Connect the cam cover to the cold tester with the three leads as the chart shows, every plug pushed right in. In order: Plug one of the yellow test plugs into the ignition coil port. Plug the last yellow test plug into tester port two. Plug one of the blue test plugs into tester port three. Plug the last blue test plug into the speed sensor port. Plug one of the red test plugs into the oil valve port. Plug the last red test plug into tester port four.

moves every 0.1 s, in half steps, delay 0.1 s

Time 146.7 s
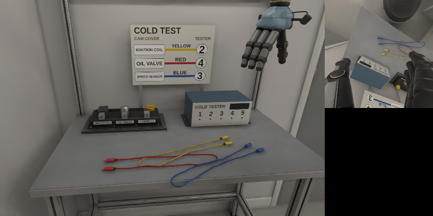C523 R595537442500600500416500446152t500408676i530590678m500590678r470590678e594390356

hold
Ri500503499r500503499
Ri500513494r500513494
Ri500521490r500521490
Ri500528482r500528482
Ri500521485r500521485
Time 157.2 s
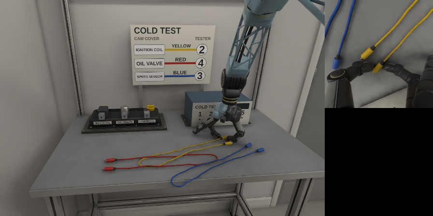C523 R569627456499600502414498551022t500476658i530625657m500521660r470625657e567469380

Rt500503500m500495500
Rt500503500m500495500
Rt500504500m500495500
Rt500502499m500495498
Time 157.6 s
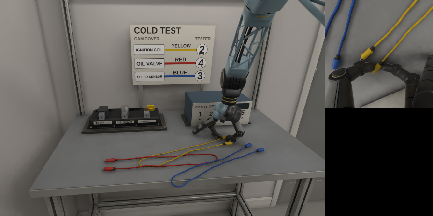C523 R569627456499600502414498551015t500478658i530625657m500516661r470625657e567469380

Rt500508495i500497503m500485491r500497503
Rt500514491i500493506m500476483r500493506
Rt500512492i500492506m500481487r500492506
Rt500512494i500492506m500484491r500492506
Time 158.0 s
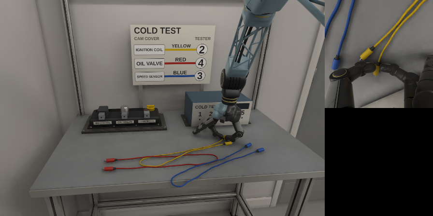C523 R569627456499600502414498551006t500481656i530621661m500510657r470621661e567469380

R500496500t500512494i500492506m500483491r500492506
R502490498t500513494i500492506m500482490r500492506
R500482498t500514494i500492505m500480489r500492505
R500474500t500514493i500492505m500479488r500492505
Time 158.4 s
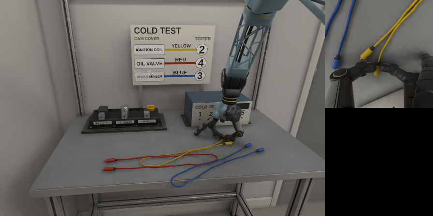C523 R569626456499600502414498551005t500483656i530612667m500511658r470612667e568468379

R500470500t500515492i500492505m500478486r500492505
R500470500t500516491i500492505m500476485r500492505
R500476500i500492505r500492504
R500484500i500494503m500475484r500495502
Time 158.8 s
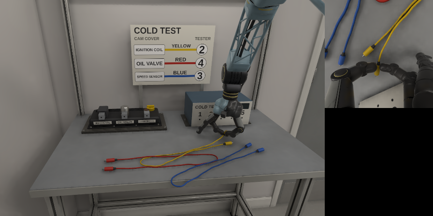C523 R569620456499600502414498551004t500484657i530603673m500511659r470602673e568464376

Rt500516490m500474483r500497501
R500498500i500498501m500474482r500496502
Rt500517489i500497501m500473482
Rm500473481
R498492500t500518488m500472480
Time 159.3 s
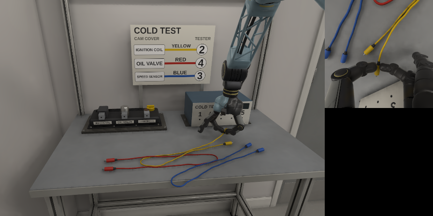C523 R569618456499600502414498551004t500484657i530597676m500511660r470595676e568464376

R492482497i500499500
R473470491502498500500i500499500
R444462482502494502500
R413460475503490505500
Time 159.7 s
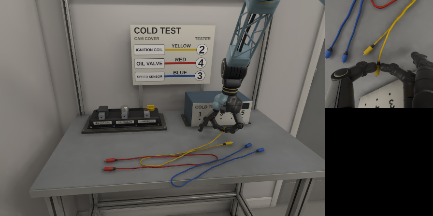C523 R566614455499600503413497550004t500484657i530594676m500511660r470595677e566460372

R392466469505488507500
R379472471505484509500
R374476475505482509500e466484472
R372482480504480511500e470490477
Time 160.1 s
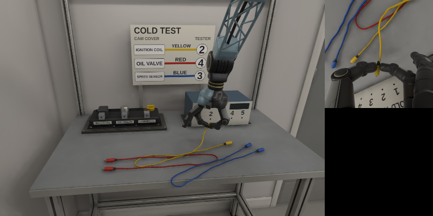C523 R543608449493600505409492541004t500484657i530594676m500511660r470595677e560455365

R373484482506478513500e478494484
R375486485506476515500
R374486487506476515500
R372488490506476515500
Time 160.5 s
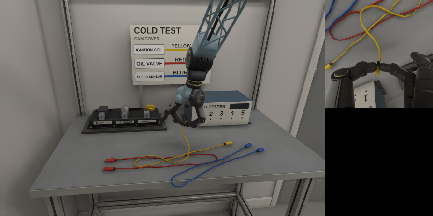C523 R517604446484598507405483526004t500484657i530594676m500511660r470595677e555455363

R371488494505476517500
R375490497503476517500
R374492499503476517500
R372494501503476517500
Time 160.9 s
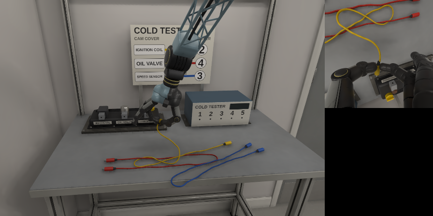C523 R487602445472596506404471507004t500484657i530594676m500511660r470595677e552459366

R371496504503478519500e479542527
R373496509501478518500
R374500513501480516500
R373504517500482514500
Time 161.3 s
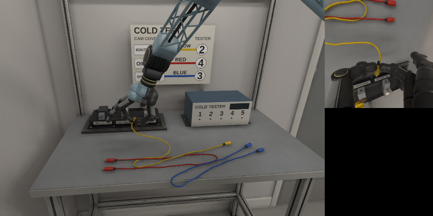C523 R464601446462592502408462493004t500484657i530594676m500511660r470595677e546469371

R373510521500482512500
R384518527500486512500
R403528534500490510500
R433532533501494506500
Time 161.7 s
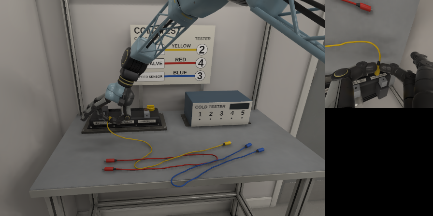C523 R439604450455589497412455483004t500484657i530594676m500511660r470595677e536487378

R465530526
R487520516
R499508508
hold
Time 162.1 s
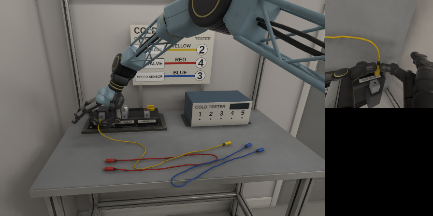C523 R432609455454589496413454481004t500484657i530594676m500511660r470595677e533495380

R500502500
hold
hold
hold
hold
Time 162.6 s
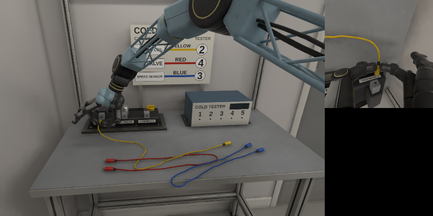C523 R432609455454589497413454481004t500484657i530594676m500511660r470595677e533495380

R499500504500500502500
R501498508
R500498512
R500498512498500500500
R498500510
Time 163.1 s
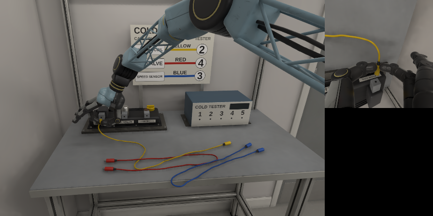C523 R432609457453588496414453481004t500484657i530594676m500511660r470595677e533497381

R498498512498500500500
R500498512
R500500512
R500502512
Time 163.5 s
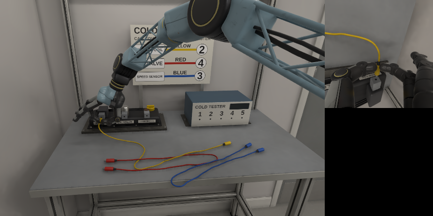C523 R432609459453588495413453482004t500484657i530594676m500511660r470595677e533501382

R498498512
R498498512
R498500512
R500500512
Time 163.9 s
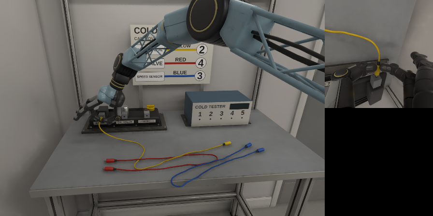C523 R431609461453588495414453482004t500484657i530594676m500511660r470595677e532503383

R500500512
R500498514
R500498500
hold
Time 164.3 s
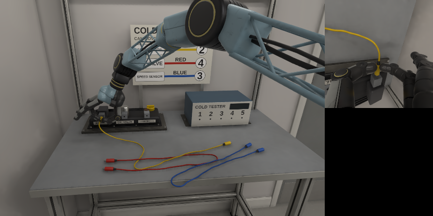C523 R431609462453588495413453482004t500484657i530594676m500511660r470595677e532504383

hold
hold
R500500500
hold
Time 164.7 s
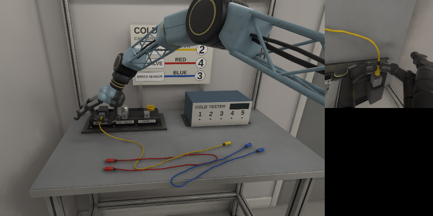C523 R431609462453588495414453482004t500484657i530594676m500511660r470595677e532504383

R500498502
R499498506
R500498510
R499498516
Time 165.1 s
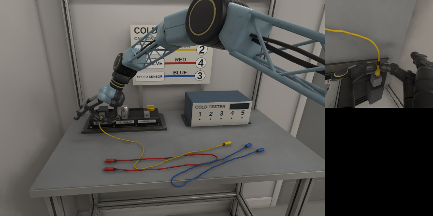C523 R431609462453588495413453482004t500484657i530594676m500511660r470595677e532505383

R499498520
R500498524
R500498526
R502496525500500502500
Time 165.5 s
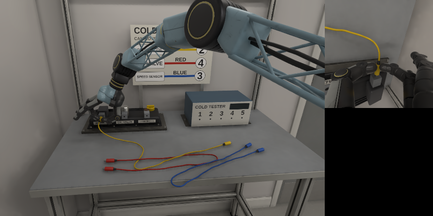C523 R431609463453588495413453482004t500484657i530594676m500511660r470595677e531507383

R503494519m500471478
hold
R500496512
hold
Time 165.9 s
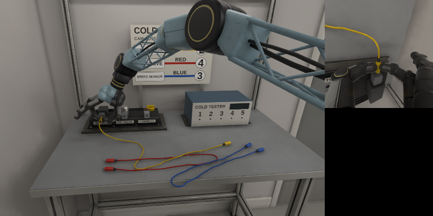C523 R431609464453588494414453482004t500484657i530594676m500511660r470595677e532508384

hold
R501496504
R503496494
R504498487
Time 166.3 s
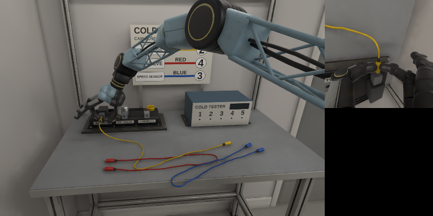C523 R431608464453588495414453482004t500484657i530594676m500511660r470595677e532506384

R503500480
R501500482
R498498488
R499500494
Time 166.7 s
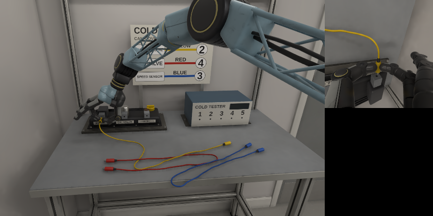C523 R431609461453588495414453482004t500484657i530594676m500511660r470595677e533502383

hold
R504500501
hold
hold
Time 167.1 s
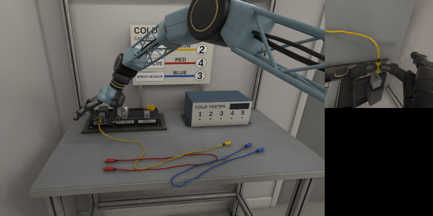C523 R432609461453588495414453482004t500484657i530594676m500511660r470595677e533502383

hold
hold
R500500502498502500500
R497500504496504497500
R497502504494506497500
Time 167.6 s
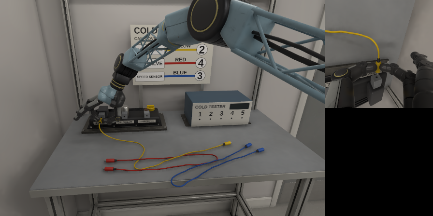C523 R431609461453588494413453484004t500484657i530594676m500511660r470595677e532503383

R497502504494506499500
R499502504496504499500
R499500504496504499500
R500502502494504499500
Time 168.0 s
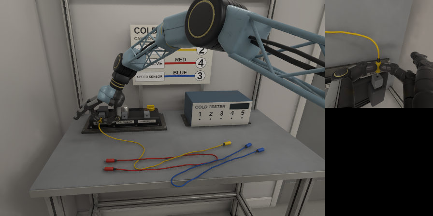C523 R431609462454588493412453489004t500484657i530594676m500511660r470595677e531506383

R499502506496504499500
R498502510
R498500510
R498498512
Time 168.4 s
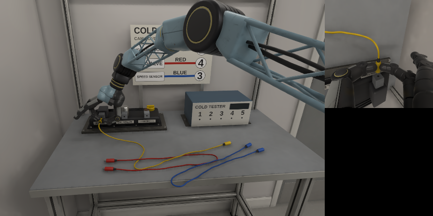C523 R431610463454588492412453491004t500484657i530594676m500511660r470595677e531509384

R500498512
R498500512
R500500500
hold
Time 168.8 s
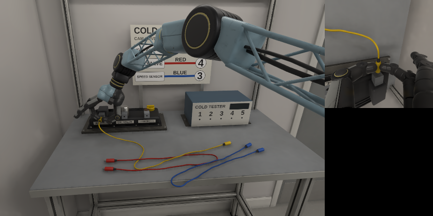C523 R430609465454588492412453491004t500484657i530594676m500511660r470595677e530511384

hold
hold
hold
hold
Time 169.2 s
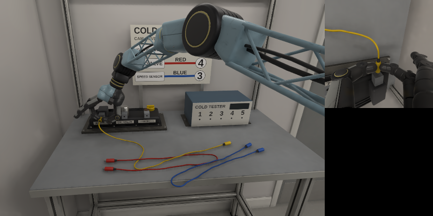C523 R430609464454588492412453491004t500484658i530594676m500511660r470595677e530510384

R501502504
R501502508
R500500512
R499500516
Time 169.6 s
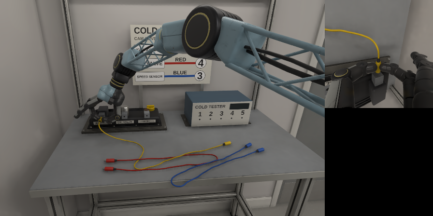C523 R430609465454588492412453491004t500484657i530594676m500511660r470595677e530512384

R501500518
R501500518
hold
hold
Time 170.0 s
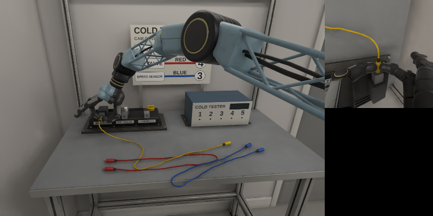C523 R430609466454588492412453491004t500484657i530594676m500511660r470595677e529514384

hold
hold
R501500506t500509495m500484491
R502500502t500499500m500499500
Rm500501500
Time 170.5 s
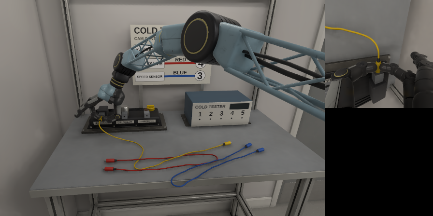C523 R430609466454588492412453491004t500483658i530594676m500511661r470595677e530514384

R504500503t500499500
R504498501t500499500
R507492497t500498500m500500499
R509486495t500495500i500502499m500504499r500502499
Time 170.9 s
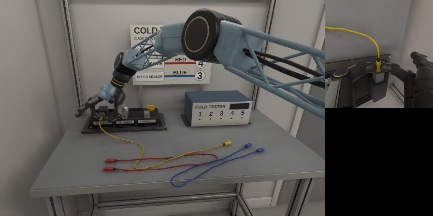C523 R431609467454588492412453491008t500482658i530594676m500513661r470595677e530512384

R510482491t500492500i500515492m500510499r500516491
R509478485i500520489r500519489
R512474478t500496500m500506500r500519488
R530470469500504498500t500499500i500514490r500516489
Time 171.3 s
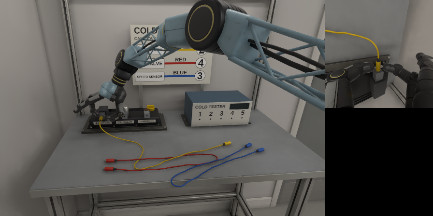C523 R433605464454588492412453491023t500475658i530611667m500522660r470611667e533504383

R551468460501510496500i500512491r500512491e543398483
R572470456501516494500i500510492r500508493e556388479
R589478456501520492500
R602486459500524490500r500503497
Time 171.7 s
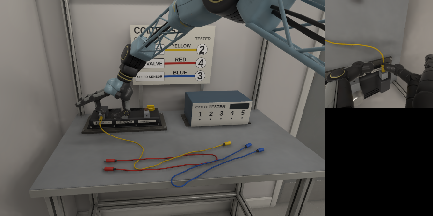C523 R446599455456590498410456500024t500475657i530623658m500522660r470620661e543482379

R614492461500528488500
R624496464500532486500i500501499r500505496
R627502469498536486500r500505496
R626504473499540484500
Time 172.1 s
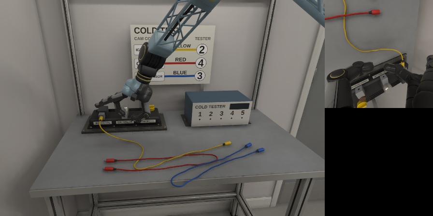C523 R471598448464593508409463520024t500475658i530624657m500522660r470623658e551463369

R628508477497542483500r500501499
R625510481497542483500r500501499
R626512485495542481500
R626514489493542481500
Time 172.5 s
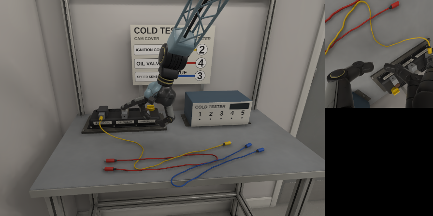C523 R497600444477596515416473547024t500475658i530625657m500522660r470623658e552453360

R625514491493542483500r500502498
R627516493492544485500e479490478
R629516496491542484500
R626518497491540484500
